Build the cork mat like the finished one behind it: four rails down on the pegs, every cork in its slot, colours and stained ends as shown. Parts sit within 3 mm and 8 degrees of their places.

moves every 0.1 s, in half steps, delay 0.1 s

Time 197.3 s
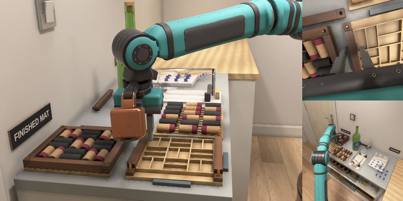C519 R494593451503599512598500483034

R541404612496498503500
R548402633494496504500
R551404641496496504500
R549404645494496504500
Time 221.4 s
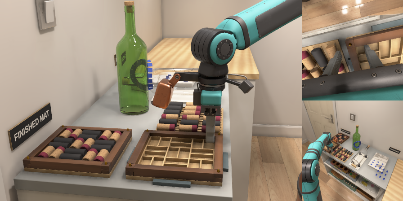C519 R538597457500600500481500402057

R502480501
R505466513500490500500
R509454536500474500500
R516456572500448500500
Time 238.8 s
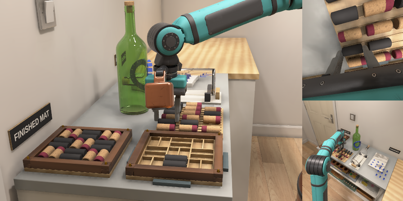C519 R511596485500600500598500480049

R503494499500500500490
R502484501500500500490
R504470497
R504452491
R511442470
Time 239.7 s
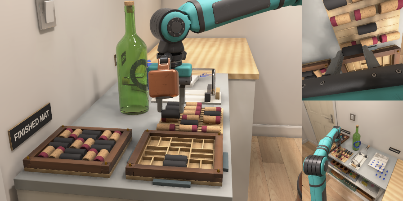C519 R513586475500600500598500480049

R532508391
R522508428497498501500
R513506464
hold
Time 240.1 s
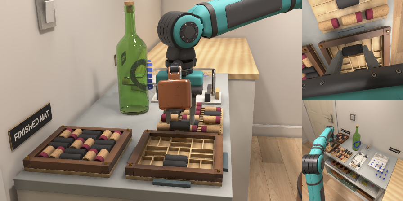C519 R518587455500600500598500481049

hold
hold
R501506503
R501518503
R503532504
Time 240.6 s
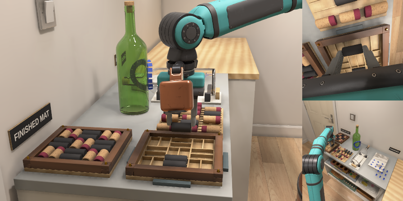C519 R519587454500600499598500482049

R504540502
R504534502
R502526501
hold
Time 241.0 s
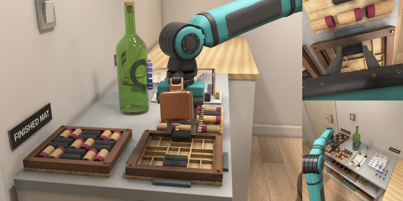C519 R519594454500600500598500482049

hold
hold
hold
R502496501500500500510
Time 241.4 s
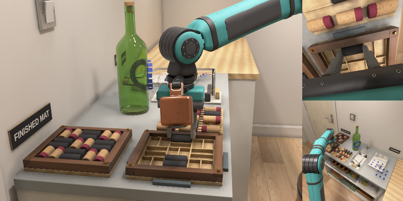C519 R519596454500600500598500482049

R502496501500500500508
hold
hold
R504492502
R503484504
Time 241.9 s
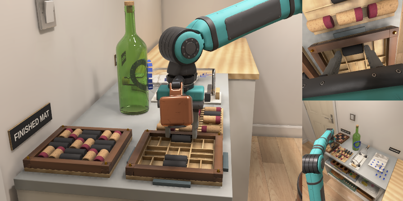C519 R519596454500600500598500482057

R503472517
R500464540
R498464577
R497472615
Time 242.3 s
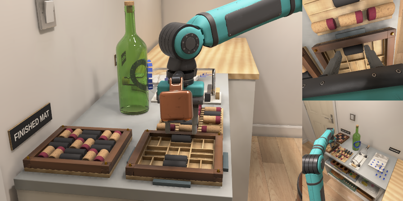C519 R519593456500600500598500482057

R495482645
R495488660
R495492665
R494492666
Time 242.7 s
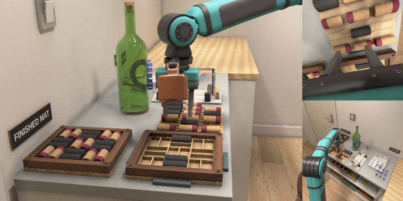C519 R518589478500600499598500482057

R495498656502502501500
R497506637
R499514602
R500520563
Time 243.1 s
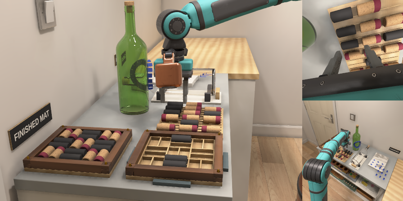C519 R517589505500600499598500481057

R501516530
R502508510
hold
hold
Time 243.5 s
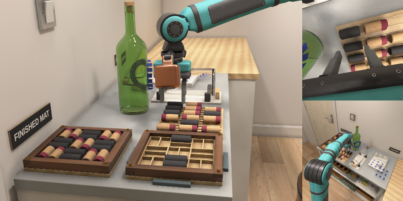C519 R516592513500600500598500481057

R502502501
R502510501500502500500
R502518501
R502522501
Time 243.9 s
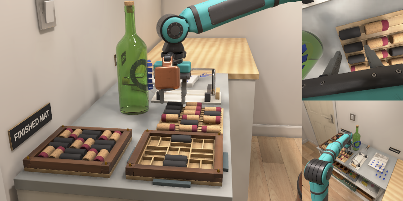C519 R516593513500600500598500480057

R502516501
hold
hold
hold
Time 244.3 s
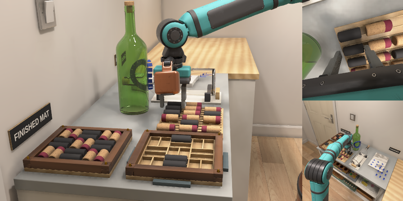C519 R516596513500600500598500480057

R502496501500500500460
R502496501500500500460
R502496501500500500460
R502496501500500500490
R502496501500500500490
R502488501500500500490
R503476499
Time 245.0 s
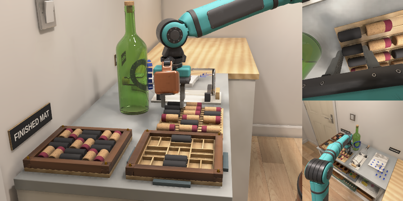C519 R516596513500600500598500480049

R503458490
R503446472
R504450433
R505460391
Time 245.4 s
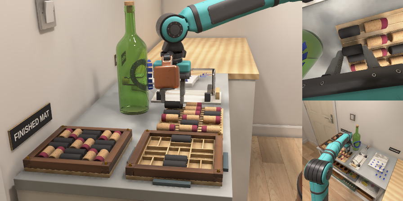C519 R516592513500600500598500480049

R505476353500498500500
R506486334
R506494325
R507496323
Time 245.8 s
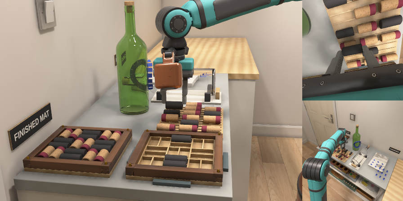C519 R516586490500600501598500481049

R508500326
R508504334497498501500
R506506367
R505504404
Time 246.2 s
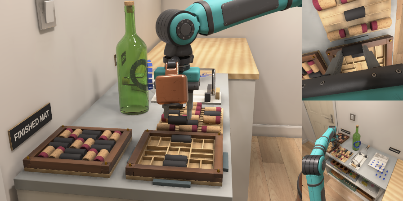C519 R517586460500600501598500481049

R502500450
R503498479
R502496496500500500500
R502498501
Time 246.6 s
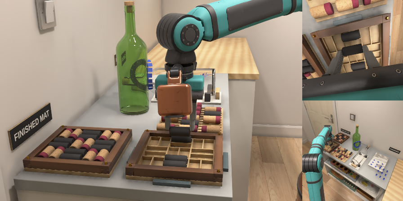C519 R517587448500600500598500481049

hold
hold
R504506502
R504518502
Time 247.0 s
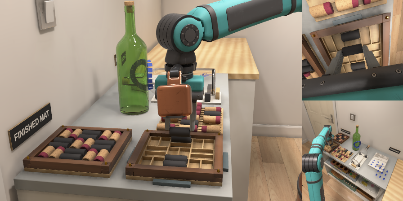C519 R517587447500600500598500481049

R502532501
R502540501
R502536501
R504526502
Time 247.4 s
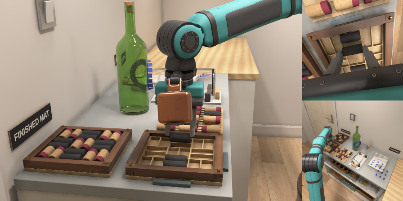C519 R517592447500600500598500481049

hold
hold
R502498501
hold
